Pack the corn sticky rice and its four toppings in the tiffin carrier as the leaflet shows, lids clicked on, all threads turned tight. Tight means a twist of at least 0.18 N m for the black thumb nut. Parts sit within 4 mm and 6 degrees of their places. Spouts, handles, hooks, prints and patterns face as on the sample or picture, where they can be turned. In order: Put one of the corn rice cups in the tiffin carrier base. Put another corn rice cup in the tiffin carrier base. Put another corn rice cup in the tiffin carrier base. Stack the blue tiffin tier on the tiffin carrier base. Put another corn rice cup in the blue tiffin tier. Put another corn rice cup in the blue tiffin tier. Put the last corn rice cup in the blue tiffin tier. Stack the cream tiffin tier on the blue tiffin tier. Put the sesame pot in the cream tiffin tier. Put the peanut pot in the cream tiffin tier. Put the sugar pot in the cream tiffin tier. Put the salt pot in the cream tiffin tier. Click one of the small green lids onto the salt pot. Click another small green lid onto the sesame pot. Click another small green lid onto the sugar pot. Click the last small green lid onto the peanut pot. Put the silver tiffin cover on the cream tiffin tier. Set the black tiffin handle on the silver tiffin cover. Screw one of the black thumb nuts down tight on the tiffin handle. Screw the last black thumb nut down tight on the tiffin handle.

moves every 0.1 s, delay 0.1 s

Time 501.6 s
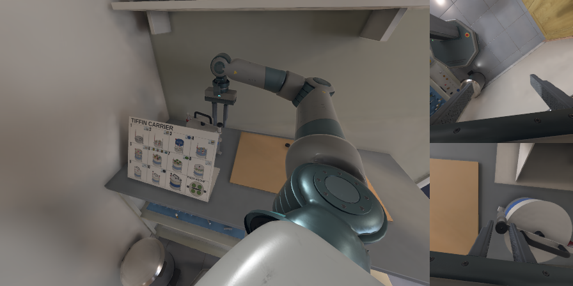C542 R506602396500600500403500526036e584552371 L374570158500600500429500430128e425520092 E455541

R501499499500428500500
R501499499500428500500e499499500
R501499499500428500500
R501498499500441500500
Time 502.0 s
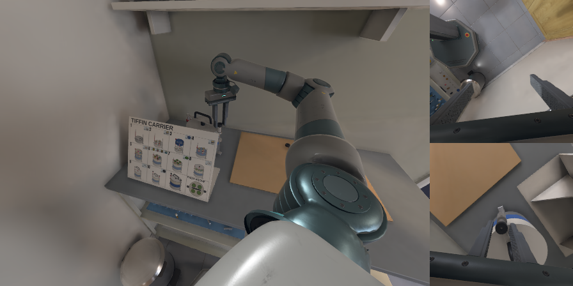C542 R506602396500600500415500447036e584553371 L374570158500600500429500430128e425520092 E455541

R501499499500463500500
hold
R500499500
hold
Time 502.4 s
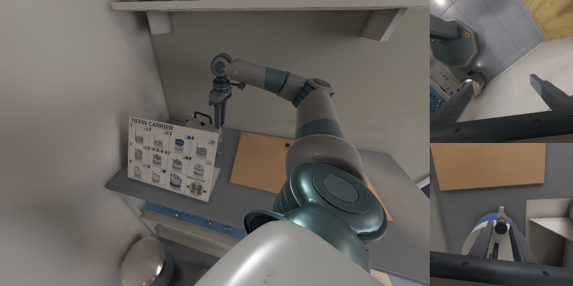C542 R506602396500600500453500412036e584553370 L374570158500600500429500430128e425520092 E455541

hold
hold
hold
R501499499500500500493
hold
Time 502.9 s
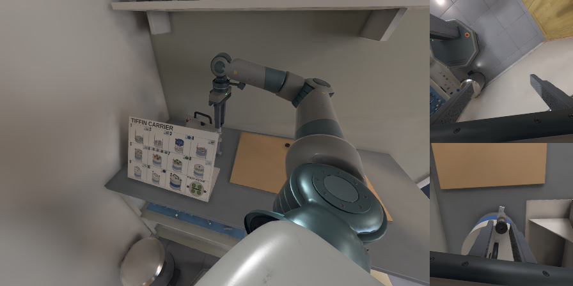C542 R506601396500600500454500411036e584553371 L374570158500600500429500430128e425520092 E455541

hold
R501500499501500500494
hold
hold
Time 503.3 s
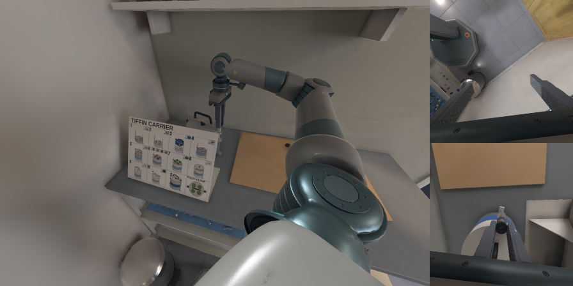C542 R506601396500600500454500411025e584553371 L374570158500600500429500430128e425520092 E455541

R501500499500512500500
R501500499500534500500
R501500499500554500500
R501500499500566500500e499498500
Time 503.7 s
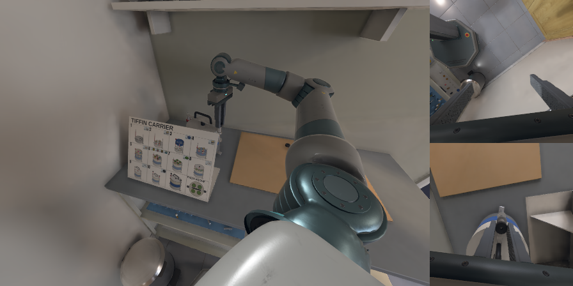C542 R506601396500600500437500423025e584553371 L374570158500600500429500430128e425520092 E455541

R501500499500570500500
R501500499500571500500
R501500499500571500500
R501500499500571500500
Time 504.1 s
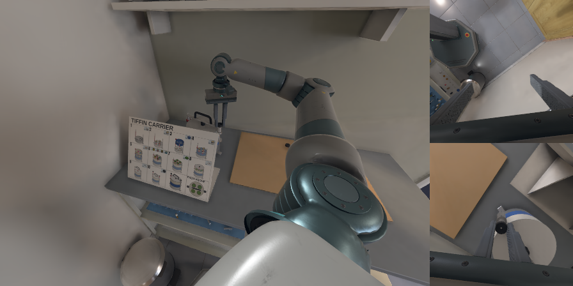C542 R506602396500600500400500491025e584553371 L374570158500600500429500430128e425520092 E455541

R501500499500571500500e499498500
R501500499500572499500
R502500499500572499500
R502500499500572499500
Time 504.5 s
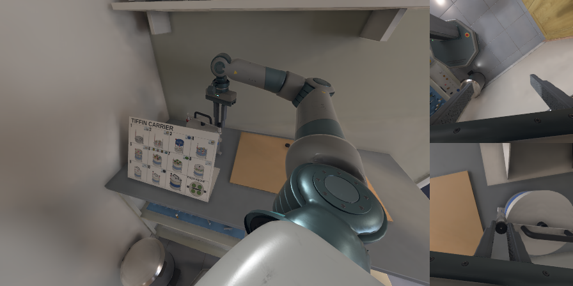C542 R505602396500600500425500566025e585552371 L374570158500600500429500430128e425520092 E455541

R502500499500571500500
R502500499500571500500e499498500
R502500499500571500500
R502500499500572500500
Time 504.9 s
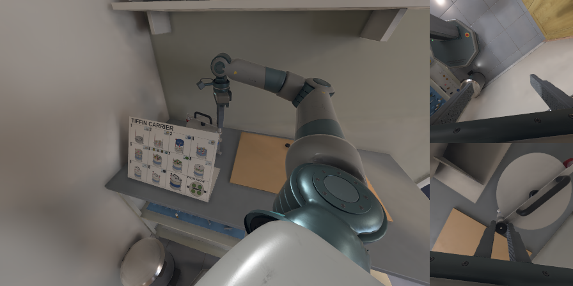C542 R506602396500600500497500600025e585553370 L375570158500600500429500430128e425521092 E455541

R502500499500572500500
R502500499500572500500
R502500498499571500500e499499500
R502500498499571500500
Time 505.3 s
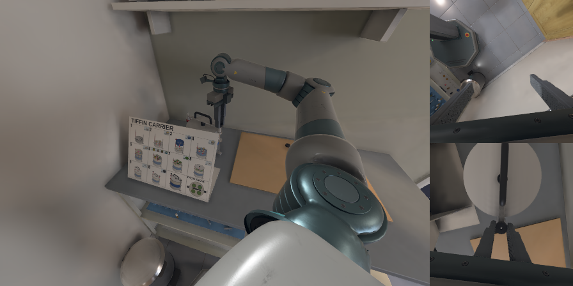C542 R506602396500600500571500570025e585552370 L375570158500600500429500430128e426521092 E455541

R502500498500571500500
R501500498500572500500
R501500498500572500500e499498500
R501500498499571500500
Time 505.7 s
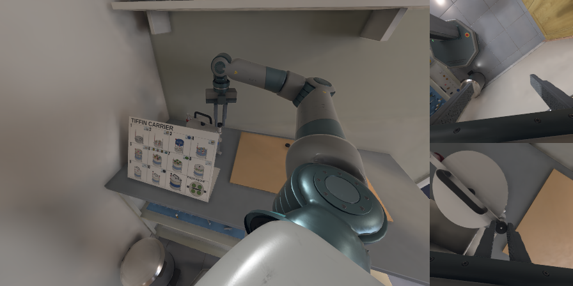C542 R506602396499600500600501496025e585552370 L375570158500600500429500430128e425520092 E455541

R501500498499571500500
R501500498499571500500
R501500499500572500500
R501500499500572500500e499497500
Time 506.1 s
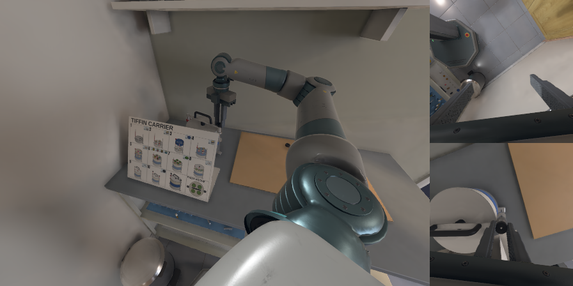C542 R506602396499600500566500425024e585552370 L374570158500600500429500430128e425520092 E455541

R501500499500559500500
R501500499499537500500
R501500499499517500500
hold
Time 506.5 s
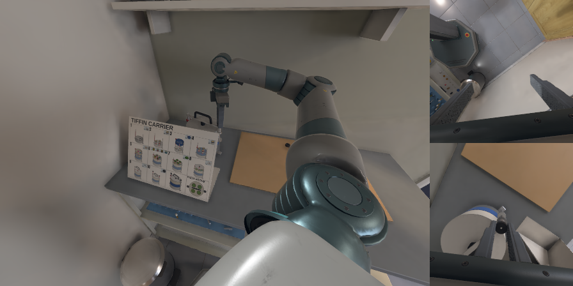C542 R506602396500600500511500401024e585551370 L374570158500600500429500430128e425520092 E455541

R501500499500501500500
hold
R501500499500500500511
hold
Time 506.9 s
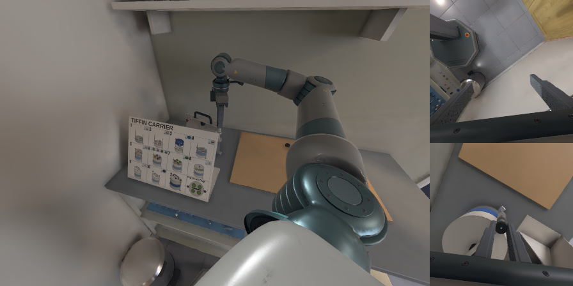C542 R506602396500600500508500400024e585551370 L374570158500600500429500430128e425520092 E455541

hold
hold
R500499499500496500500
R500499499500477500500
R500499499500455500500
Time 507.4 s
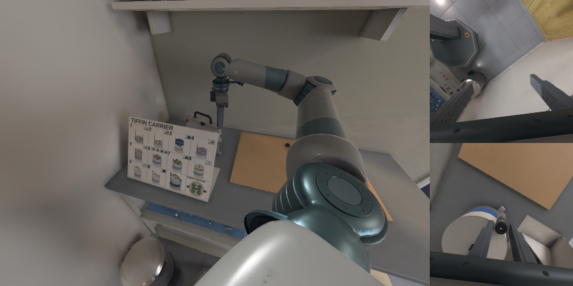C542 R506602396500600500508500400035e585551370 L374570158500600500429500430128e425520092 E455541

R501499499500438500500
R501499499500431500500
R501499499500429500500e500500500
R501499499500429500500
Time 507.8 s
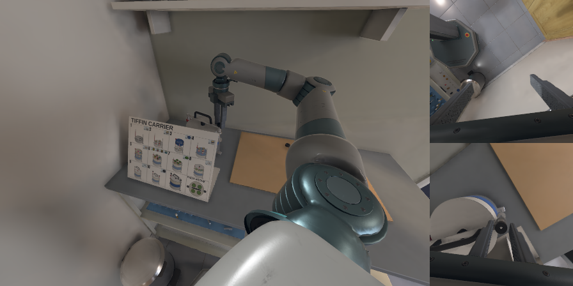C542 R506602396500600500562500422035e585552370 L374570158500600500429500430128e425520092 E455541

R500498500500429501500
R501499499500429501500
R501499499500428500500e499498500
R501499499500428500500
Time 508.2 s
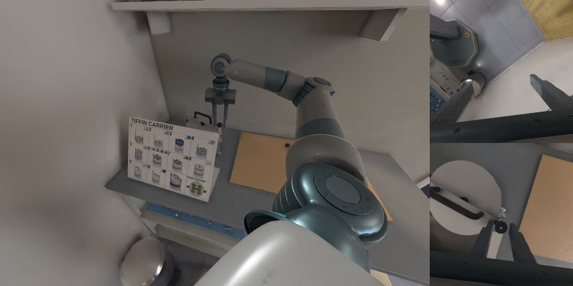C542 R506602396500600499600500492035e584552371 L374570158500600500429500430128e425520092 E455541

R501499499500428500500
R500499499500429500500
R501499499500429500500
R501499500500429500500
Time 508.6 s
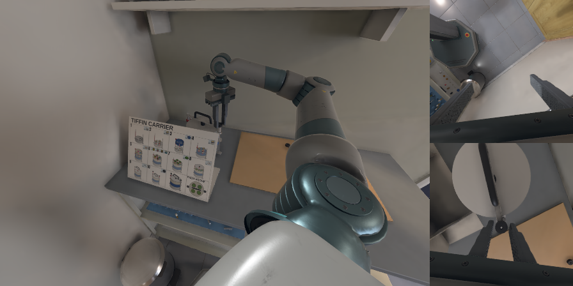C542 R506602396500600500580500560035e584552371 L374570158500600500429500430128e425520092 E455541

R501499500500429501500
R501499499500429500500e499498500
R501499499500428500500
R500499499500428500500
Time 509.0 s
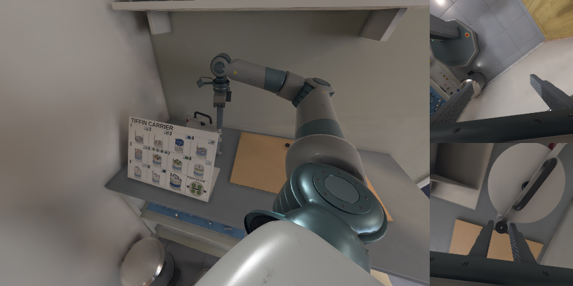C542 R506602396500600500502500600035e584552371 L374570158500600500429500430128e425520092 E455541

R500499499500428500500
R501499499500429500500
R501499499500429500500
R501499500500429500500e499499500
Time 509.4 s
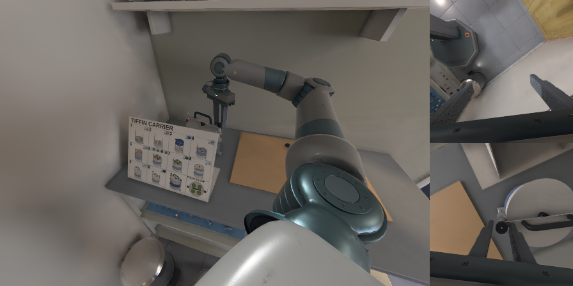C542 R506602396500600500428500569035e584553371 L374570158500600500429500430128e425520092 E455541

R501499500500429500500
R501499499500429500500
R501499499500429500500
R501499499500428500500
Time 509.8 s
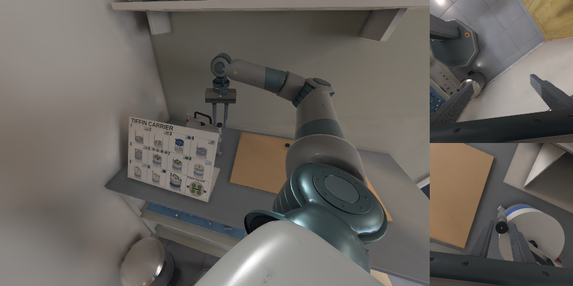C542 R506602396500600500400500495035e585553370 L374570158500600500429500430128e425520092 E455541

R501499499500428500500e499499500
R500499499500432500500
R500499499500451500500
hold
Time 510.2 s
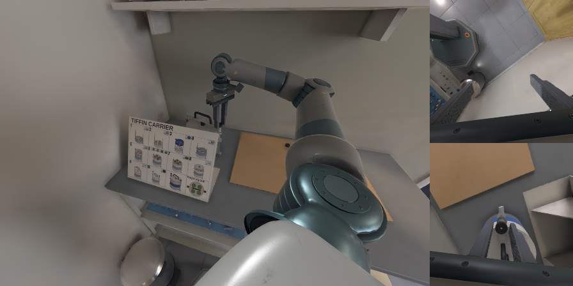C542 R506602396500600500435500424035e585553370 L374570158500600500429500430128e425520092 E455541

hold
hold
hold
hold
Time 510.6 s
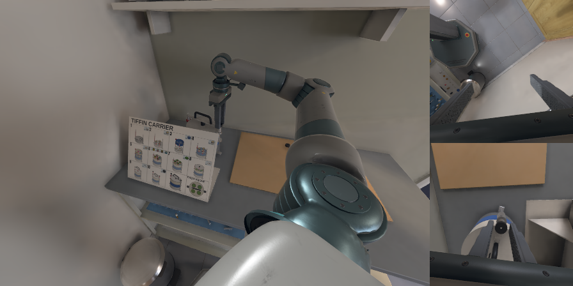C542 R506602396500600500454500411035e584553371 L374570158500600500429500430128e425520092 E455541

R501499499500500500493
hold
R501499499500500500495
hold
R501499499500512500500
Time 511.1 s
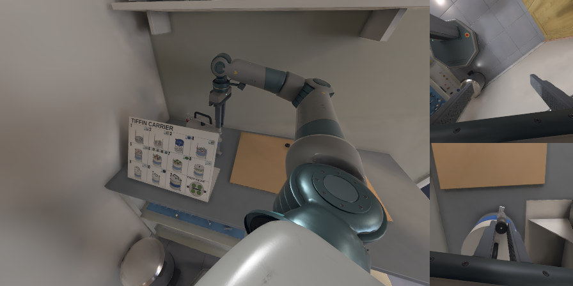C542 R506602396500600500454500411025e584553371 L374570158500600500429500430128e425520092 E455541

R501499500500534500500
R501499500500554500500
R501499500500566500500
R501499500500570500500e499498500
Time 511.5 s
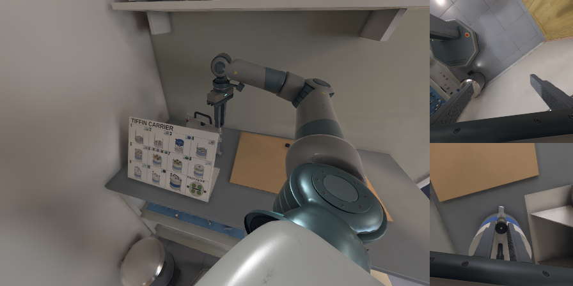C542 R506602396500600500430500428025e584553371 L374570158500600500429500430128e425521092 E455541

R501499500500571500500
R501499500500572500500
R501499500500572500500
R501499500500572500500
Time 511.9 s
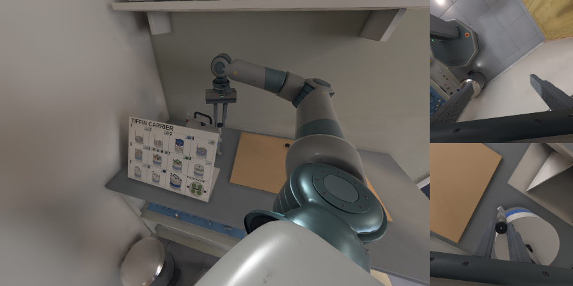C542 R506602396500600500400500500025e584553371 L374570158500600500429500430128e425521092 E455541

R501499500500571499500e499497500
R502499500500571499500
R502500500500571499500
R502500499500572500497
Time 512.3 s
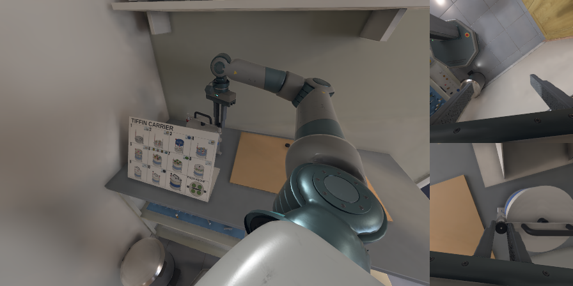C542 R505602396500600500432500573025e584552371 L374570158500600500429500430128e425521092 E455541

R502500499500572500500
R502500499500572500500
R502500499500571500500e501497499
R502500499500571500500
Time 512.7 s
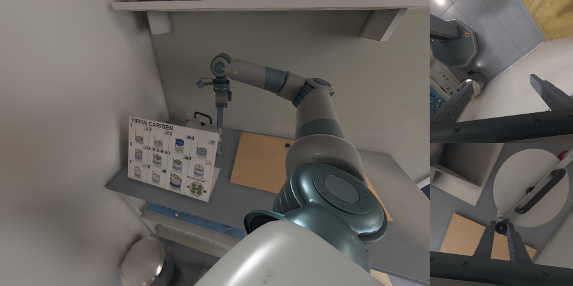C542 R505602396500600500507500600025e585553370 L374570158500600500429500430128e425520092 E455541

R502500499500571500500
R502500499499572500500
R502500499500572500500
R502500499500572500500
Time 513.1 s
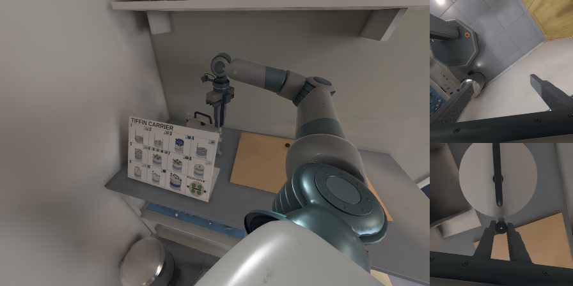C542 R506602396500600500578500563025e585552370 L375570158500600500429500430128e425520092 E455541

R502500498500571500500e499498500
R501500498499571500500
R501500498500571500500
R501500498500571500500
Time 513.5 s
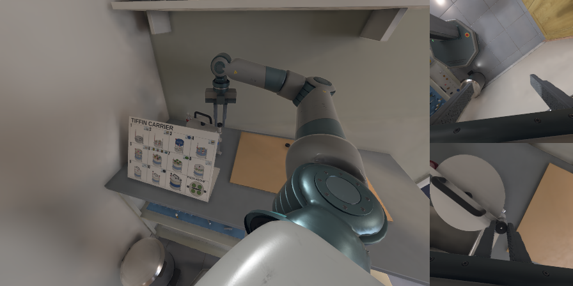C542 R506602396500600500600500496025e585551370 L375570158500600500429500430128e425520092 E455541

R501500498500571500500
R501500499500572500500e499497500
R501500499500572500500
R501500499500559500500
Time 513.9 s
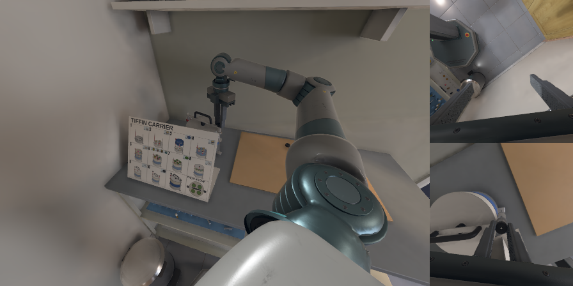C542 R506602396500600500558500419025e585551370 L374570158500600500429500430128e425520092 E455541

R501500499500537500500
R501500499500517500500
hold
hold
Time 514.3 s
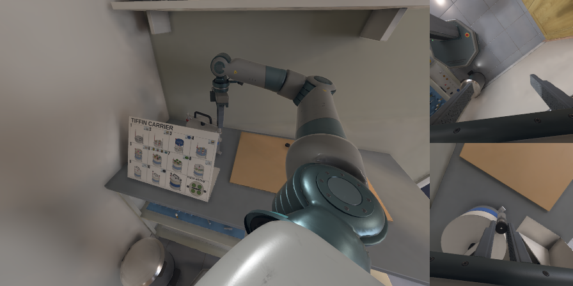C542 R506602396500600500509500400025e585551370 L374570158500600500429500430128e425520092 E455541

hold
R501500499500500500511
hold
hold
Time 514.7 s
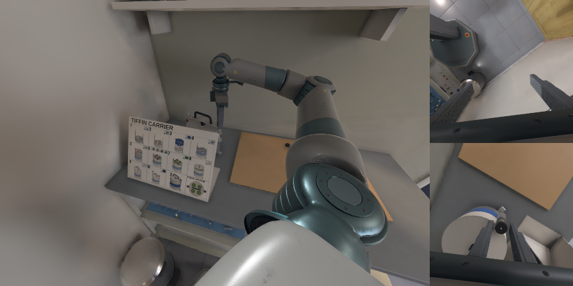C542 R506602396500600500508500400036e585551370 L374570158500600500429500430128e425520092 E455541

hold
R500499499500496501500
R500499499500477501500
R500499499500455500500
R501499499500439500500
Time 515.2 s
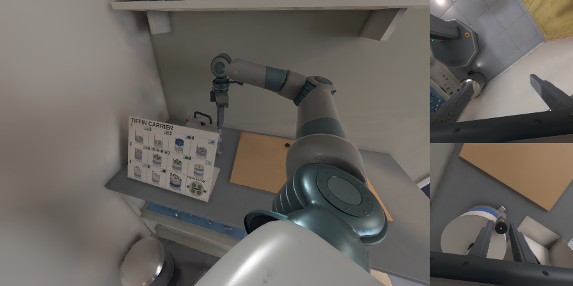C542 R506602396500600500514500401036e585551370 L374570158500600500429500430128e425520092 E455541

R501499500500432500500
R501499500500429500500e500500500
R501499499500428500500
R500498499500428500500
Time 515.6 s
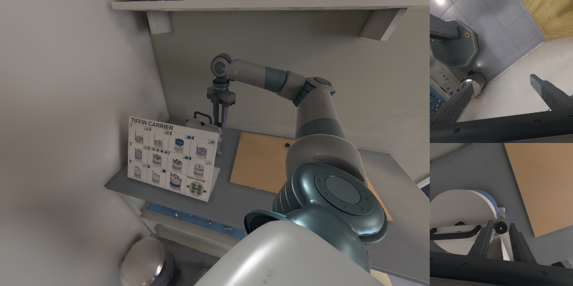C542 R506602396500600500577500436036e585552370 L374570158500600500429500430128e425520092 E455541

R500499499500429500500
R500499499500429500500e500500500
R501499499500429501500
R501499499500429501500
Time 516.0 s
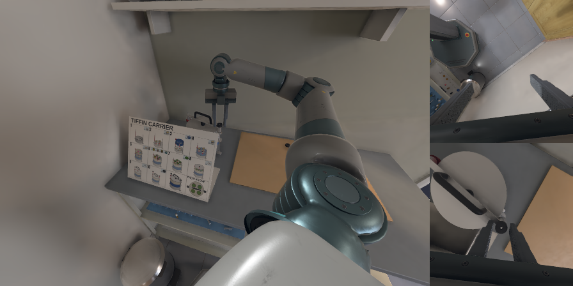C542 R505602396500600500599500512036e584552371 L374570158500600500429500430128e425520092 E455541

R501499499500429500500
R501499499500428500500
R501500499500428500500e499498500
R501499500500428500500
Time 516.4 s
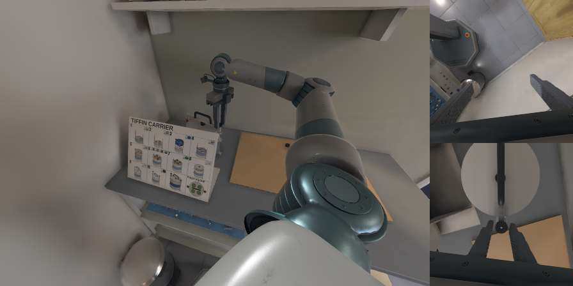C542 R506602396500600500559500581036e584552371 L374570158500600500429500430128e425521092 E455541

R501499500500429500500
R501499499500429500500
R501500499500429500500
R501500499500429500500
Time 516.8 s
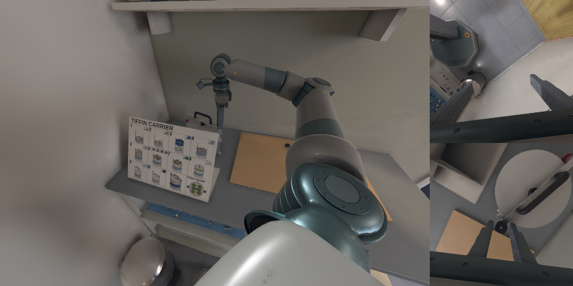C542 R506602396500600500481500598036e584552371 L374570158500600500429500430128e425521092 E455541

R501499499500429500500e499500500
R500499499500428500500
R500499499500428500500
R500499499500428500500
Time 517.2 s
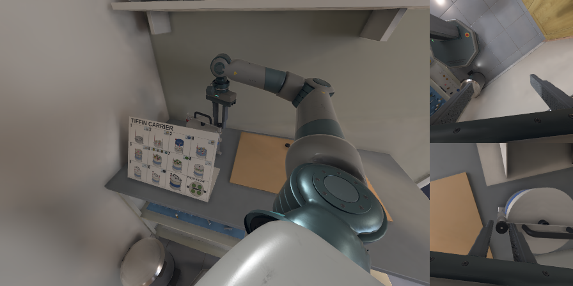C542 R506602396500600500416500554036e584553371 L374570158500600500429500430128e425520092 E455541

R501499500500429500500e499499500
R501499500500429500500
R501499500500429500500
R501499499500429500500
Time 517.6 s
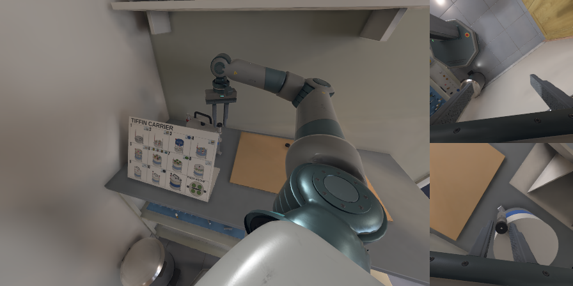C542 R506602396500600500403500475036e584553370 L374570158500600500429500430128e425520092 E455541

R501499499500432500500
R501499499500451500500
R501499499500473500500
hold
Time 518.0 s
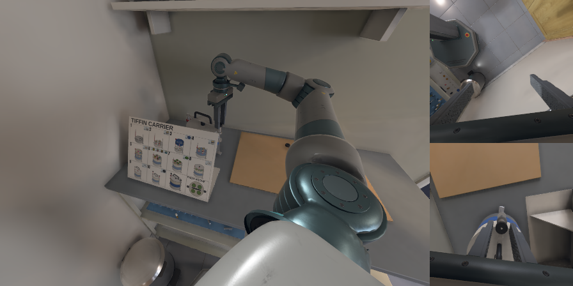C542 R506602396500600500447500415036e585553371 L374570158500600500429500430128e425520092 E455541

hold
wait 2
R500499499
R499499499500500500496
hold
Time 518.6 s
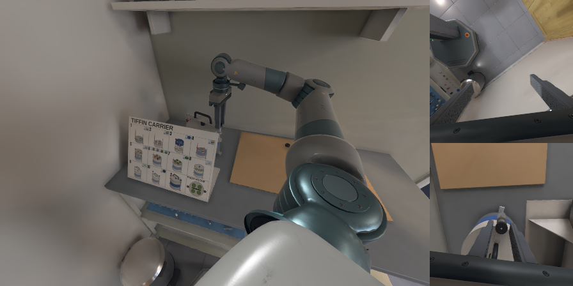C542 R506602396500600500454500411036e584553371 L374570158500600500429500430128e425520092 E455541

hold
R500499499500500500496
hold
R501499499500500500496
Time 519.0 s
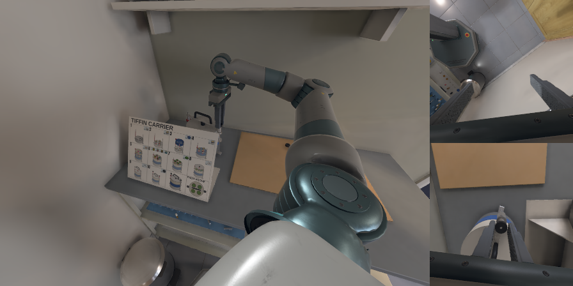C542 R505602396500600500454500411028e584553371 L374570158500600500429500430128e425520092 E455541

hold
R500500499500500500496
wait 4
R501500500500504500500
R501500500500523500500e501496499
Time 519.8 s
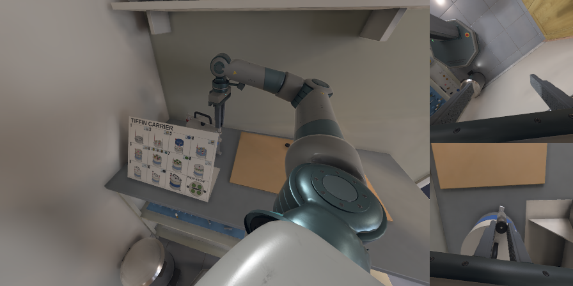C542 R505602396500600500454500411025e584553371 L374570158500600500429500430128e425520092 E455541

R501500500500545500500
R501500499500562500500
R501500499500568500500
R500500499500570500500
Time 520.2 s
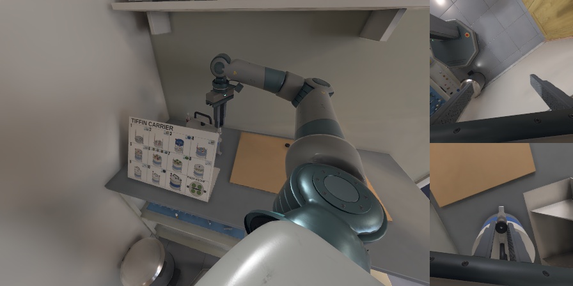C542 R505602396500600500423500436025e584553371 L374570158500600500429500430128e425521092 E455541

R500500499500571500500
R500500499500572500500e499498500
R500500499500572500500
R500500499500571500500
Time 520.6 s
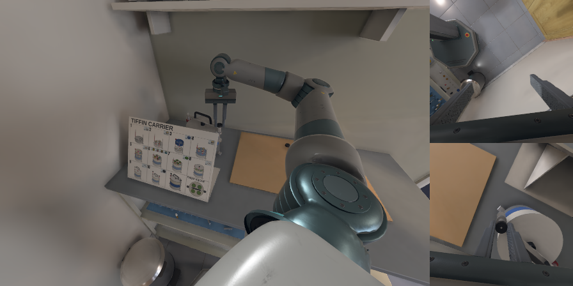C542 R505602396500600500400500501025e584553371 L374570158500600500429500430128e425521092 E455541

R500500499500571500500
R500500499500571500500
R500500499500572500500
R500500499500571500500e499498500
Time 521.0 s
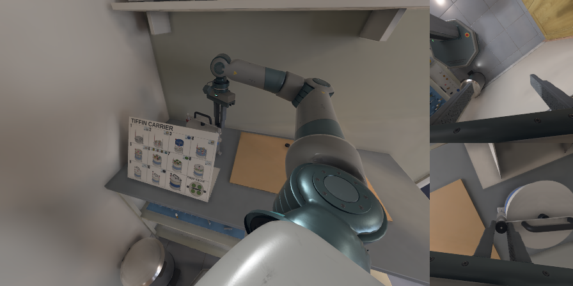C542 R505602396500600500440500580025e584553371 L374570158500600500429500430128e425521092 E455541

R500500499500571500500
R500500499500571500500
R500500500500572500500
R500500500500572500500
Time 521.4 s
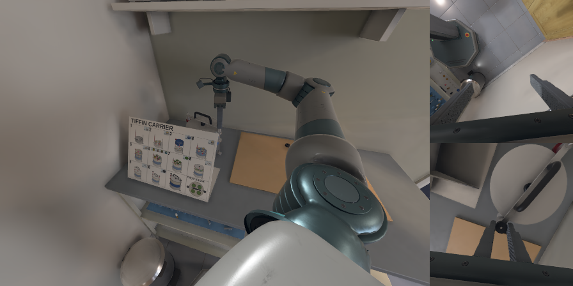C542 R505602396500600500517500599025e584552371 L374570158500600500429500430128e425521092 E455541

R499500500500572500500e499498500
R499500500500571500500
R500500500500571500500
R500500500500571500500
